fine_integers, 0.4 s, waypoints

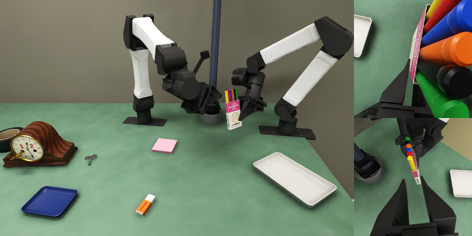R 172 28 188, -48 63 -61, 61 74 28, 28. L 125 111 82, 59 -19 -79, -62 -73 -29, 11. Camera 871 71 464, -86 -23 -46, -23 97 -5
17212,2800,18841,-6359,-22264,-6814,2833,12487,11115,8183,-26880,11290,-10040,1138

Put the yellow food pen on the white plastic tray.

14469,5480,17506,-6301,-22078,-6894,2833,12496,11130,8246,-26847,11292,-10049,939
